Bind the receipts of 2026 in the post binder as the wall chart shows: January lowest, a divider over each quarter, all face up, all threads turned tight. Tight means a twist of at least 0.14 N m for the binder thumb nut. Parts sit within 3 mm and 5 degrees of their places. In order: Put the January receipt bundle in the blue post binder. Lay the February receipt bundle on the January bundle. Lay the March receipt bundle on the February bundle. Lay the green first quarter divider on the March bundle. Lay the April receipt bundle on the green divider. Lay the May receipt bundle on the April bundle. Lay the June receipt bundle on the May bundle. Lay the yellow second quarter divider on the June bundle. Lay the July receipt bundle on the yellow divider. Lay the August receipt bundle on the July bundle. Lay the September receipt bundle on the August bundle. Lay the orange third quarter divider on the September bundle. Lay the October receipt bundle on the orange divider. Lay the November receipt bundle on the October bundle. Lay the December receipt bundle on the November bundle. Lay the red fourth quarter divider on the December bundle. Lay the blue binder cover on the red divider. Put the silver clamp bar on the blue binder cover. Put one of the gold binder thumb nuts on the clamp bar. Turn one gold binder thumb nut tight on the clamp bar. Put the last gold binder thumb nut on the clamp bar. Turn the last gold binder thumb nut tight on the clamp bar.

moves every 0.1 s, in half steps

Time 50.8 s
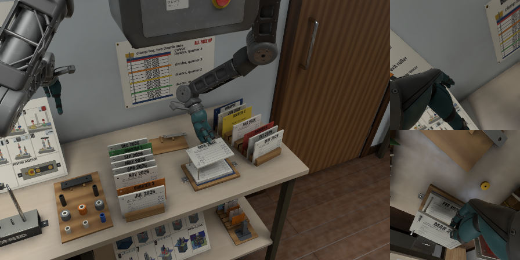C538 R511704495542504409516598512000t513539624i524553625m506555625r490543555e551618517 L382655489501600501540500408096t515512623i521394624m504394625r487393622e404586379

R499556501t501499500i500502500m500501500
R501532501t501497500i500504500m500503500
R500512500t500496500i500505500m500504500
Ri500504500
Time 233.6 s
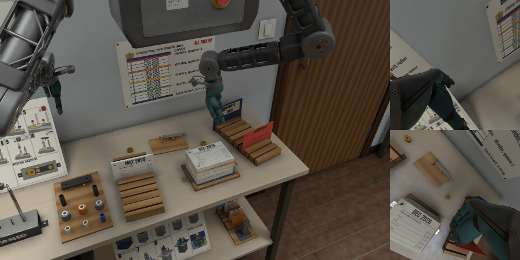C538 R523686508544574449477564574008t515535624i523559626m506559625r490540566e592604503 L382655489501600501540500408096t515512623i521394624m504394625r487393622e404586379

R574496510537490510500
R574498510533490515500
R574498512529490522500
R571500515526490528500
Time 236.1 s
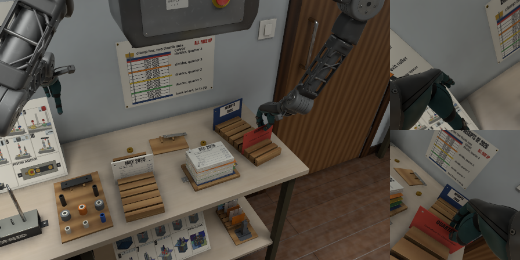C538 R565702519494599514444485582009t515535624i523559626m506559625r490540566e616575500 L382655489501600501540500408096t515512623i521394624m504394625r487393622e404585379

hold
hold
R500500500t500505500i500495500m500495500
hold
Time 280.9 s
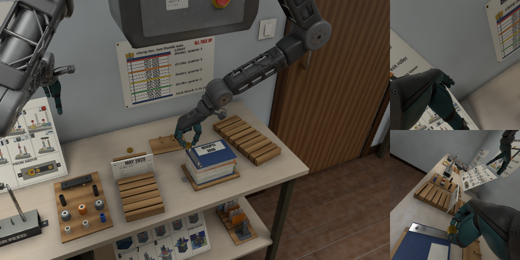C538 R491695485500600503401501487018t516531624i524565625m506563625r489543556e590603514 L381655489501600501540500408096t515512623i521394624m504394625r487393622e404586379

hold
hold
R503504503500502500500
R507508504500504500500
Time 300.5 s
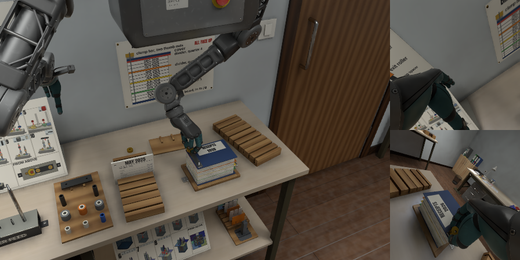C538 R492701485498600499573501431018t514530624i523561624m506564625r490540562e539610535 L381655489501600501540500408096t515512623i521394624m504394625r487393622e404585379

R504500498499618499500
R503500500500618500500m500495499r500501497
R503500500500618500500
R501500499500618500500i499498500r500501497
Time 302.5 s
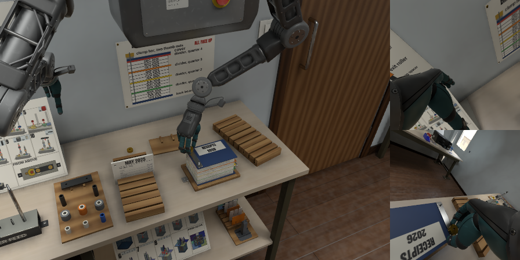C538 R492701485497600503460501408028t517526624i523570626m506569626r490542557e576606526 L381655489500600501540500408096t515512623i521394624m504394625r487393622e404585379

R507502498499382499500
R513502498498380496500i500496499
R517504502500380494500
R520504508500380494500i501493499
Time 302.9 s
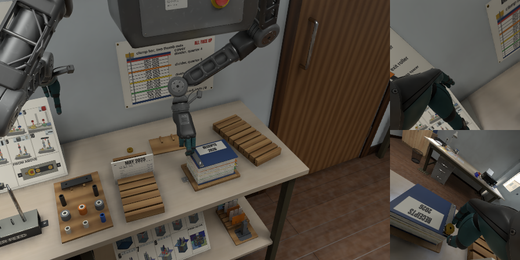C538 R489700483495600499537501407029t517526624i520571626m506569626r490542557e554609535 L381655489500600500540500408096t515512623i521394624m504394625r487393622e404586379

R524506512503378494500i502492499
R529508516504378496500t498505500i505491500m501494500r501498509
R530510523507378496500i505497500
R522508521504392496500t499505500i503502501m500494500r500499508
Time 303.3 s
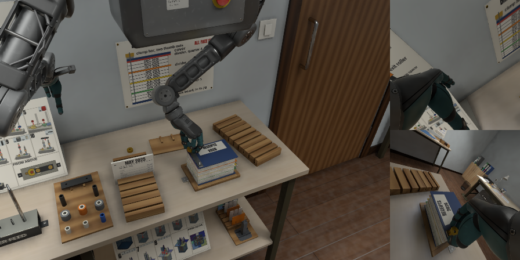C538 R492701484497600498589502454021t514528625i523564625m506564625r490540563e534609536 L382655489501600501540500408096t515512623i521394624m504394625r487393622e404586379

R502502504501432496500t501503499i501500500m500500499e450500488
Rt501507498i500497499m500499499r500500499
Rt499510497i499494498m500497498r500500497
R504502501
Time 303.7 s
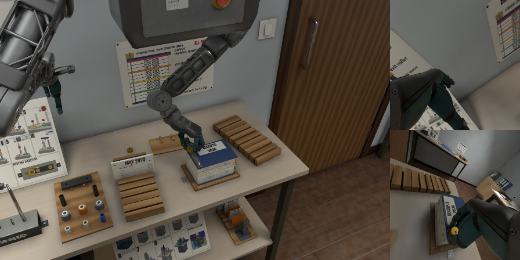C538 R492701485499600498598501482018t515529624i523561624m506563624r490540564e528609534 L381655489501600501540500408096t515512623i521394624m504394625r487393622e404586379

Rm500496499r500500497
R506500500500532500500r500500497
R504500498500576500500i500499500
R504502498500608500500r500500497
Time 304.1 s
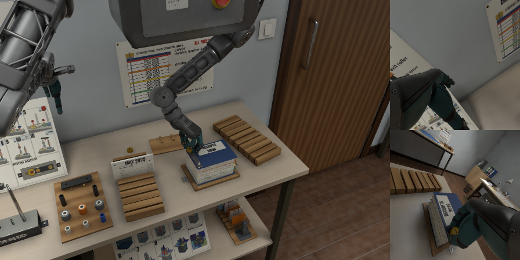C538 R492701485498600498587501451018t514529624i523560624m507564625r490540561e533610535 L382655489501600501540500408096t515512623i521394624m504394625r487393622e404586379

R501502496499616499500
R498502496499618499500i500499500r500501497
R497502497500618500500
R496502499500618500500
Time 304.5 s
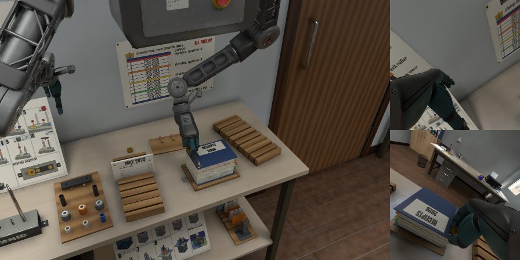C538 R493701485498600500534500406017t514530624i523561624m507564625r490541558e554610533 L382655489501600501540500408096t515512623i521394624m504394625r487393622e404586379

R497500500500618500500t501508498i500498499r500501498
R496500502501618501500
R497500503501616501500
R497500503501612501500t500507499r500501499
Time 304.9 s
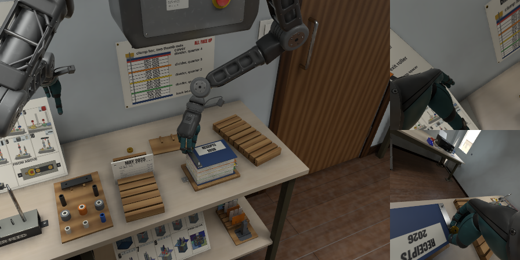C538 R493701484500600501455501411017t515531624i524561624m507565625r490542556e576607525 L382655489501600501540500408096t515512623i521394624m504394625r487393622e404586379

R497500503501604501500t500507498m499494498
R496498504501598501500i499497500m499493498
R496498504501594501500t500505498m500494498e555492376
R497498503501590501500t499503499i499498500m500496499e539490369
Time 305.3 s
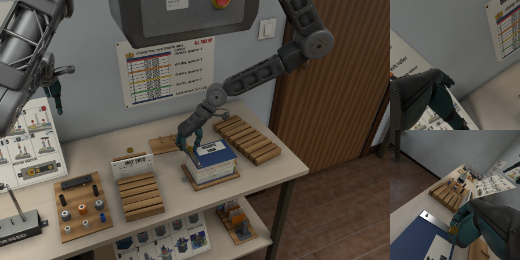C538 R493701484501600501405501469018t516530624i524562625m506564625r490543555e590606504 L382655489501600500540500408096t515512623i521394624m504394625r487393622e404586379

R499498504501562501500t499502500i500499500m500499500e521492409
R500498506501522501500t499500500i500501499m500501500
R499500507503472500500t500498500i500503500m500503500e494502547
R500502506503432500500t500497500i500504500m500504500e477506597
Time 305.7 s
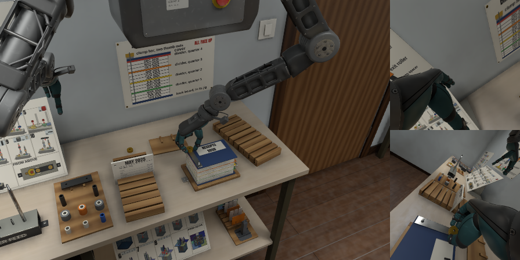C538 R492701485500600502403501474022t516528624i524564625m507567626r490543555e592605497 L382655489501600500540500408096t515512623i521394624m504394625r487393622e404586379

R502502504503410500500i500503500m500503500e459508621
R503502500500402500500e444506626
R504502498499400499500t500499500
R503500500499392499500
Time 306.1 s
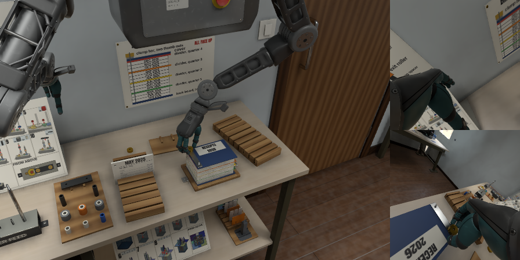C538 R492701485498600503440501420026t516527624i524567625m506569626r490543555e582606520 L382655489501600501540500408096t515512623i521394624m504394625r487393622e404586379

R503500500499386499500
R504500498499382499500
R508502497497382497500i500497499
R514504500498380496500i501495499
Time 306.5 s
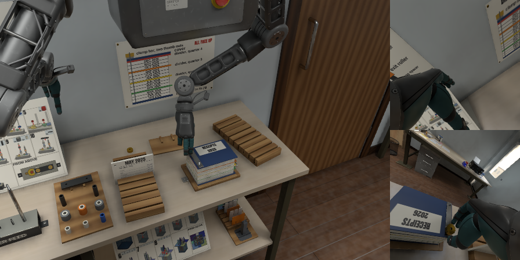C538 R490701484495600500514501401028t516526624i522571625m507569626r490543555e561609533 L381655489500600500540500408096t515512623i521394624m504394625r487393622e404586379

R518504504501380496500
R523504508503378494500i502493499
R527508515504378493500t499505500i503494500m500494500r500497511
R529510522506378494500i504498501
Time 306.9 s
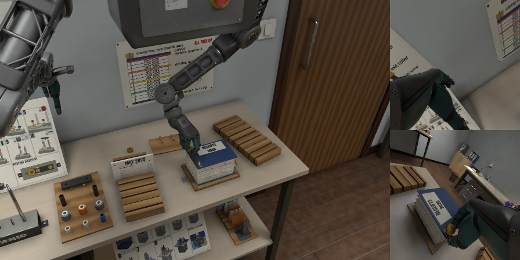C538 R491701483497600498582501443022t515528624i523565625m506565625r490540561e539610535 L381655489501600500540500408096t515512623i521394624m504394625r487393622e404586379

R514504514501388499500i502503501m500495500
R501502501501422499500t501503499i500501500m500501500
R504502504503470497500t500507498i499498499m500500499r500501498
R506502506503534497500t500510497i499495499m500499499r500500497
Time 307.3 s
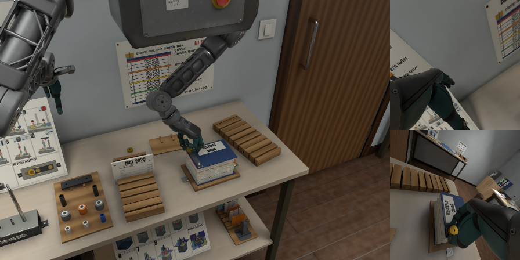C538 R491701484498600498598501480020t515529624i523565625m506564624r490540565e527609534 L381655489501600500540500408096t515512623i521394624m504394625r487393622e404586379

R506502503500584497500t501509497r500500497
R506502503499610499500t502509498m500496500r500500497
R506502503499618499500r500500497
R504500501499618499500m500496499r500500497
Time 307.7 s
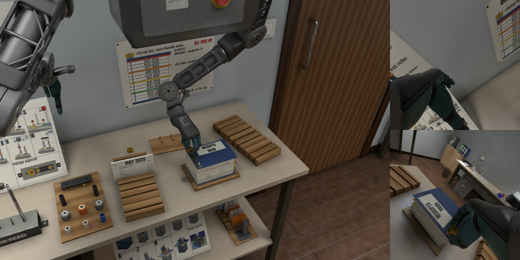C538 R491701484498600499565501424019t513530624i523564625m506563624r490540561e543610535 L381655489501600501540500408096t515512623i521394624m504394625r487393622e404586379

R504500501500618500500m500497499r500500497
R501502499500618500500
R497500497499620501500t503508498r500501497
R493500499500620503500
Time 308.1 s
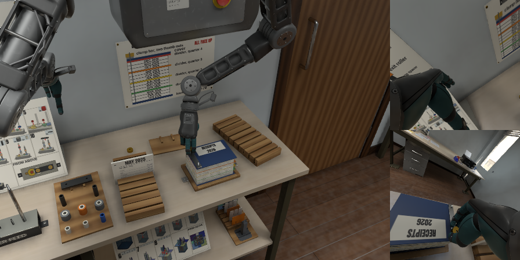C538 R493701484499600501479500402015t517534623i523561624m507567625r490541558e567608530 L382655489501600501540500408096t515512623i521394624m504394625r487393622e404586379

R492500503501618501500t500503499
R494500503501610501500t497504499i500499500m499493499r500501499
R493500504501604501500m499490497
R494498506501598501500r500502499
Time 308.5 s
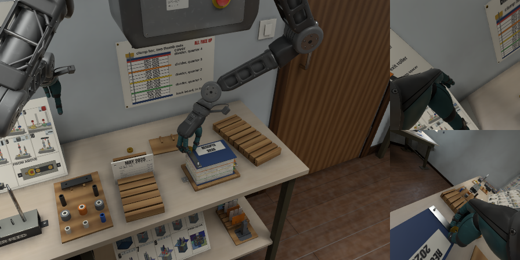C538 R493701484500600501418501443015t518533624i523560624m507566625r490542556e585606515 L382655489501600500540500408096t515512623i521394624m504394625r487393622e404586379

R496500507501594501500t496504499e552492376
R497500509501586501500t497504499m499493498e534492378
R500498508503554503500t499501500m500498500r500499500e518492423
R502500510504512501500t500499500i500501500m500501500
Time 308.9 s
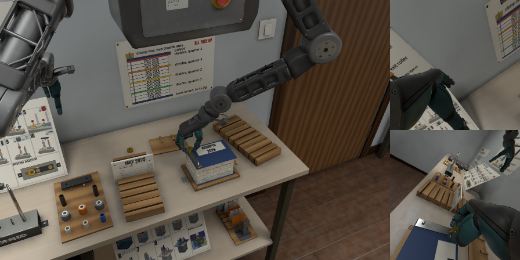C538 R493701483500600501401500487016t518533624i523561625m507567626r490543556e592605494 L381655489501600500540500408096t515512623i521394624m504394625r487393622e404586379

R499500513504462501500t500497500i500503500m500503500e489504561
R500502511503426500500t499496500i500504500m500504500e473508604
R500500508501408499500m500503500e455506623
R503500503500402500500m500501500
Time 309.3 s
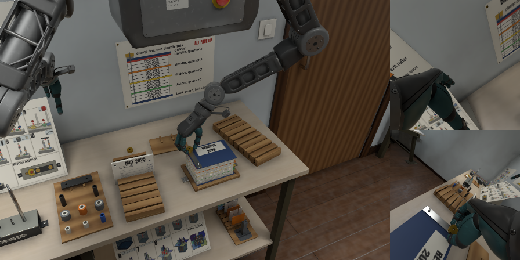C538 R492701485499600503418501442025t518529624i524567625m507570626r490542556e588606510 L382655489501600500540500408096t515512623i521394624m504394625r487393622e404586379

R503500500499400499500e426504612
R504502501499392499500i499498499
R503502497499386499500
R504502501499382499500i500496499
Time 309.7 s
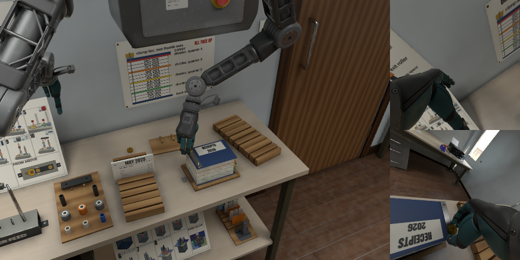C538 R491701485496600502479501402026t518528624i522569625m507570626r490542556e571607529 L381655489500600501540500408096t515512623i521394624m504394625r487393622e404586379

R508502500500380497500i501494499
R514502502500380497500i501492499
R518504504500380494500i501491498
R524506509503380494500i501491498
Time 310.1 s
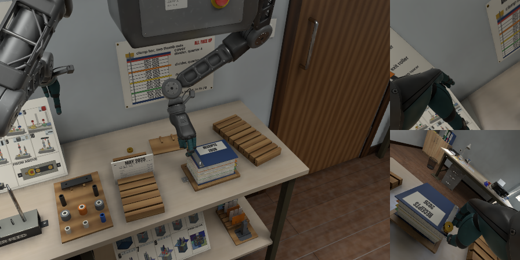C538 R488700482495600498555501417025t518528624i520566624m507570626r490542556e548610535 L381655489500600500540500408096t515512623i521394624m504394625r487393622e404586379

R526508516506378494500t497503500i504496500m500494499r500498510
R530508523506378494500i504500501
R510504512503392497500t498499500i502505501m500496500
R503502500501430499500t500501500i500502501m500502501
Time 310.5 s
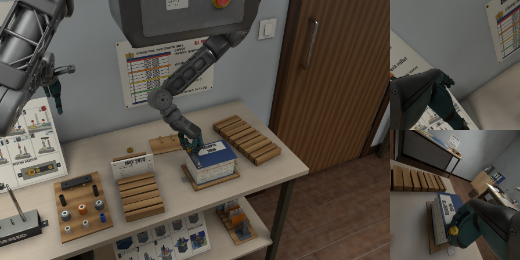C538 R491701484498600498597501478022t515528625i524566625m506563624r490540566e529609534 L381655489500600500540500408096t515512623i521394624m504394625r487393622e404586379

R504502501501482499500t500506499i500499500m500500501
R504502504500544497500t501510498i500494499m500499500r500500497
R504502501500592497500t501511497m500498499
R506502503500614497500i499496499m500495499r500500497
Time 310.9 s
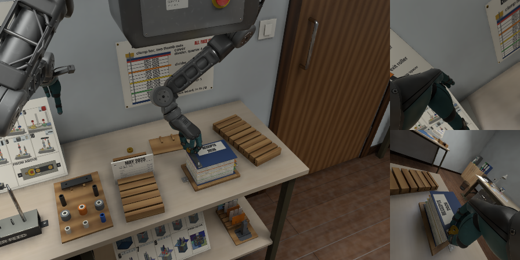C538 R491701484498600498588501453019t514530624i524564625m507564624r490540563e533610535 L381655489501600501540500408096t515512623i521394624m504394625r487393622e404586379

R506502503499618499500r500500497e606498507
R504500501500618500500t503509498
R504500501500618500500m499497499r500500497
R501500499500618500500
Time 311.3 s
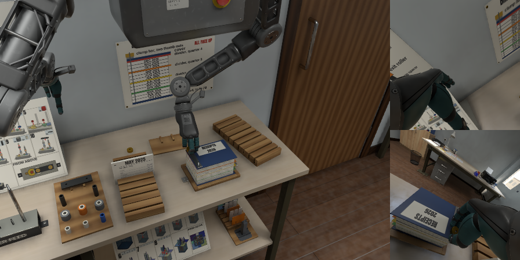C538 R493701485499600500526501403017t514531624i524561624m506565625r490540560e555609534 L382655489501600501540500408096t515512623i521394624m504394625r487393622e404585379

R496500499499618501500r500501497
R490500499500618503500i500502500m500494499
R494500503501616501500t498505499i500499500r500501498
R494500503501610501500m500491498r500501498
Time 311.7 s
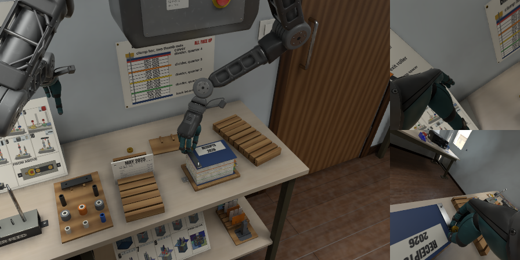C538 R493701484500600501439501421016t518533624i524561624m506567625r490541557e577606525 L382655489501600501540500408096t515512623i521394624m504394625r487393622e404585379

R494498503500602503500t496505498m500491497
R494498506501596501500r500501499
R496500507501592501500e551494369
R497500506501580501500t497505498r500501500e533492379
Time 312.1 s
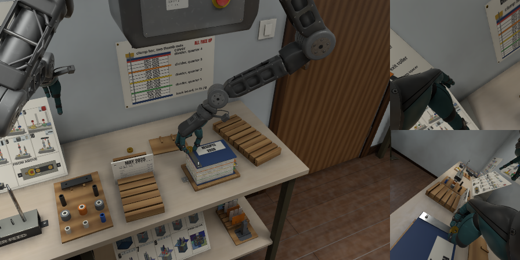C538 R493701484500600501403500475016t517532624i523561624m507565625r490542556e590605502 L382655489501600500540500408096t515512623i521394624m504394625r487393622e404585379

R499498507503548500500t497504499i500501500m499494498
R500498508503518500500i500499500m499493498
Rt496505499m499492497
R502500507503500500500t496507498i499497499
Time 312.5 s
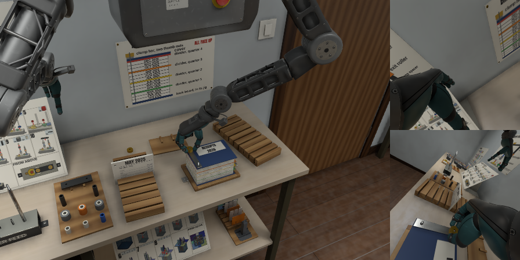C538 R493701484500600501401500489017t516531624i524562625m506565625r490543556e593604492 L381655489501600500540500408096t515512623i521394624m504394625r487393622e404585379

R500500506
Rt497506498
Rm500493497
R500500506500496500500t499502500i500499500m500497499
R502500504500494500500t500499500i500501500m500501500
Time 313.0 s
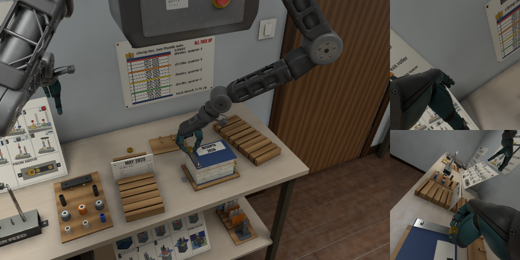C538 R493701484500600502401500489017t516531624i523562625m506565625r490543556e592605492 L381655489501600500540500408096t515512623i521394624m504394625r487393622e404585379

R502500504503468500500t500498500i500503500m500503500e492504561
R500502503503434500500t500496500i500504500m500504500e476508607
R502502504501410499500e459508630
R503500500499402499500m500501500e442504630
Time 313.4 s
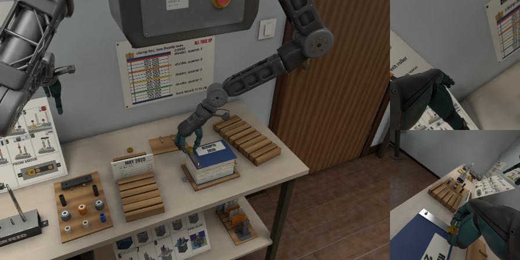C538 R492701485499600504411501454025t516528624i524567625m506569625r490543556e588606508 L382655489501600501540500408096t515512623i521394624m504394625r487393622e404586379

R506500497499400499500
R503502500499394499500t499498500i500501500r500498504
R504502498499386499500r500498506e403510581
R504500498497382497500
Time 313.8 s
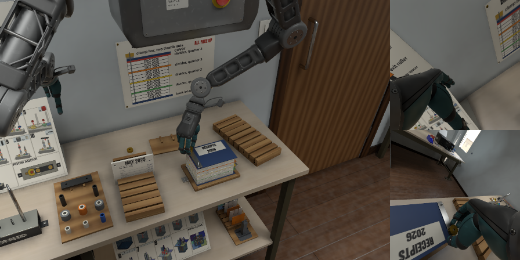C538 R491701485497600503463502407028t516526624i523570625m506569625r490541559e572607529 L381655489500600500540500408096t515512623i521394624m504394625r487393622e404586379

R508502497497380497500
R511502500498380496500
R517504502501380496500i501495499
R521504507503380494500i503494499
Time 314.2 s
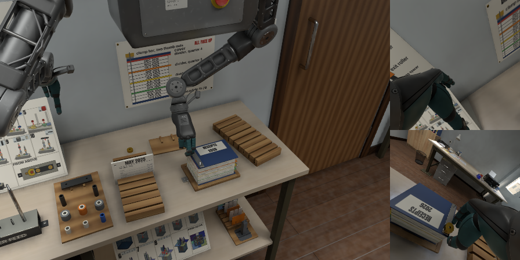C538 R489701483495600499541501409030t515525624i521571625m506569625r490541562e550609535 L381655489500600500540500408096t515512623i521394624m504394625r487393622e404586379

R524506512503378494500t500505500m500495500r500499504
R529508519506378494500i504492500
R522506518504384496500i502504501m500495500
R503504503501418499500t499500500i500503501m500501501e444502483
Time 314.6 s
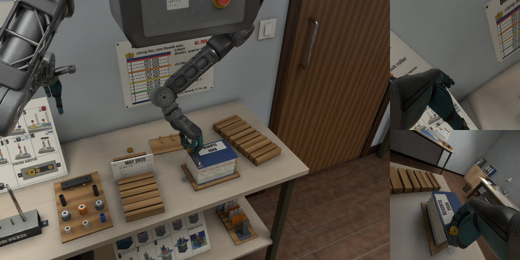C538 R492701484498600498594502467021t516528625i524564625m506563624r490540566e530609535 L382655489501600500540500408096t515512623i521394624m504394625r487393622e404586379

R501502501t500505499i500502500m500501500
R506502506500528497500t500508498i499496499m500498499r500500497
R504502504500580497500t501509497
R506502503500610497500t501508498i499496499m500495499r500500497
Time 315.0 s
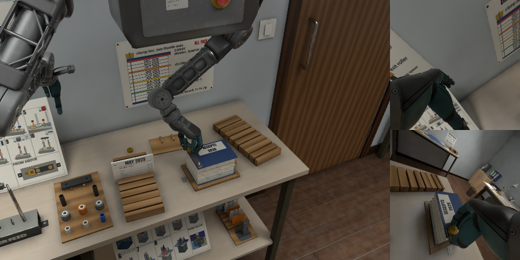C538 R491701484498600498591501458019t514531624i523565625m506564624r490540564e533610534 L381655489501600501540500408096t515512623i521394624m504394625r487393622e404586379

R506502503501616499500t503508498r500500497
R504500501500618500500
R504500501500618500500m500497499r500500497
R501500499500618500500r500501497
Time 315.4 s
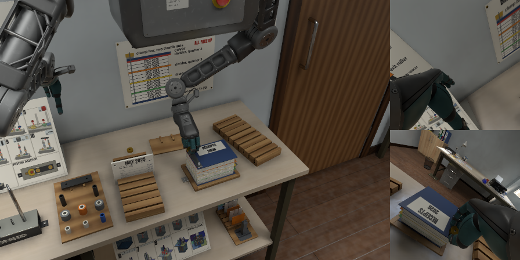C538 R493701485498600500532501405018t514531624i524563624m506564624r490540560e555610533 L382655489501600501540500408096t515512623i521394624m504394625r487393622e404585379

R497500497499618501500
R494500497499620501500i499502500r500501498
R497500500500618500500t498504499i500500501m500493499r500501498
R499500501501614501500
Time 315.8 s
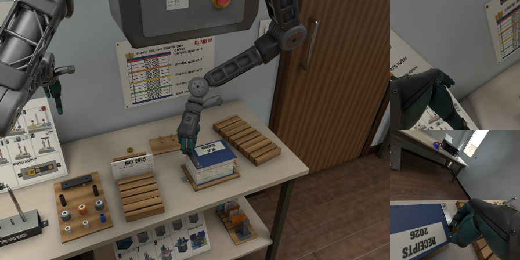C538 R493701484500600501452501412017t518533623i523562624m506567625r490541557e576607523 L382655489501600501540500408096t515512623i521394624m504394625r487393622e404586379

R499500501500608503500m499490497r500501499e584488398
R497500503501602501500r500501499
R497500503501596501500e549492367
R499498504503584500500t499503499m500493497e533490379
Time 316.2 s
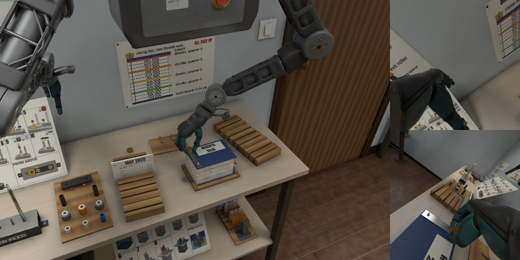C538 R493701483500600501406501466017t517532624i523562625m506565626r490543556e590606500 L381655489501600500540500408096t515512623i521394624m504394625r487393622e404586379

R502498507501550501500t499501500m500499500
R502500507503508500500t500499500i500501500m500502500r500499501
R502500507503458500500t500497500i500503500m500504500e487504568
R502502507503420500500t500496500i500503500e470508612
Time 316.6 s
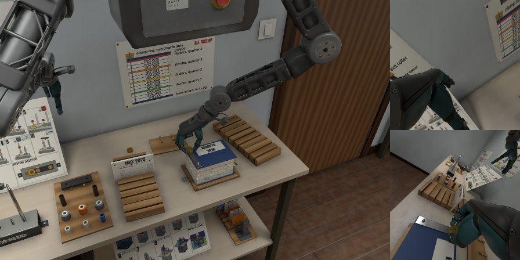C538 R493701484500600502403500477020t517531624i524565625m506568626r490542557e592605497 L382655489501600500540500408096t515512623i521394624m504394625r487393622e404586379

R503502506500402500500e454508630
R503502500500398500500
R504500498499392499500
R503500500499386499500i499499499e409512590
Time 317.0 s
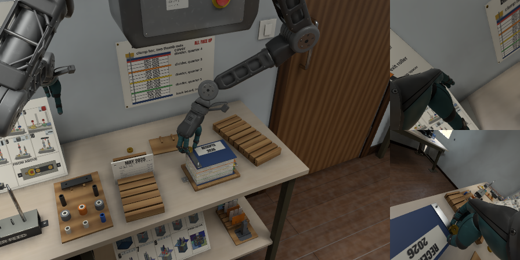C538 R492701485498600503432501426026t517528624i524567625m506570626r490542557e580607520 L382655489501600501540500408096t515512623i521394624m504394625r487393622e404586379

R503500500499382499500
R508502497499382499500i500496499
R510502498500380497500i501495499
R516502501500380494500i501494499
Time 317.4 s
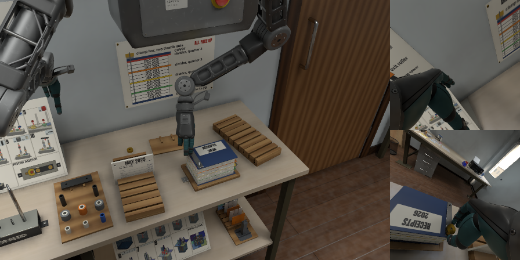C538 R490701484495600501504501400028t517528624i521571626m506570626r490542557e560610531 L381655489500600500540500408096t515512623i521394624m504394625r487393622e404586379

R520504505500378494500i501493498
R523506511503378494500i502493498
R526508516506378494500t498503500i504497500m500494499r500499509
R527508521506378494500i505499502
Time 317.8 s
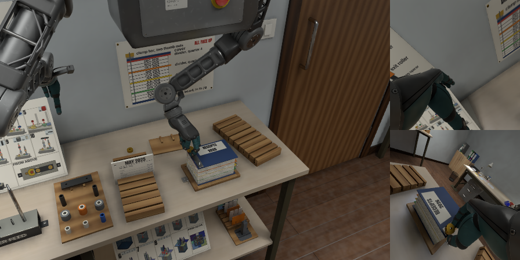C538 R491701483497600498582501442023t517528624i522565624m506567625r490541558e538611533 L381655489501600500540500408096t515512623i521394624m504394625r487393622e404586379

R507504510503402497500t498498501i502506502m501496501
R501502501500442497500t500498500m500497501
R506502503500502497500t500503499i499499499m500501500
R506502506501562499500t501509498i499494499m500501500r500500498
